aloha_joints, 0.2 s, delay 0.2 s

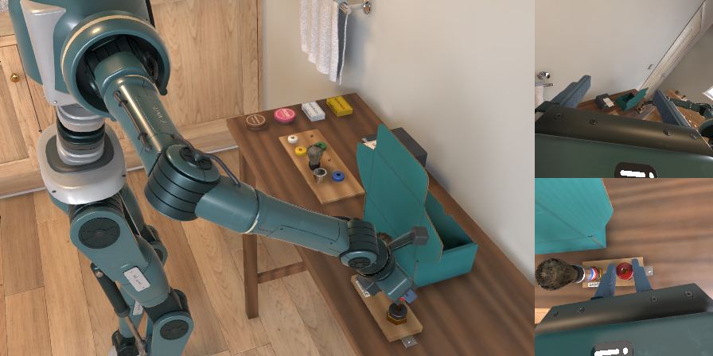R joints 19 89 -50 81 -65 27 -31, 437 -587 94, 56 7 -82, 10 -100 -1, 28. L joints 0 75 33 136 -70 38 8, 388 209 520, 65 -76 -7, -73 -64 23, 110. Torso joints 482. Base. Camera -71 -1198 962, 29 72 -63, 93 -38 -1
[-0.006, 1.305, 0.577, 2.380, -1.227, 0.655, 0.147, 1.00, 0.327, 1.546, -0.876, 1.409, -1.137, 0.467, -0.538, 0.26, 0.482, 0.000, 0.000, 0.000]

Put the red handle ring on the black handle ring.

[-0.006, 1.305, 0.577, 2.380, -1.227, 0.655, 0.147, 1.00, 0.323, 1.527, -0.879, 1.394, -1.140, 0.459, -0.547, 0.01, 0.482, 0.000, 0.000, 0.000]
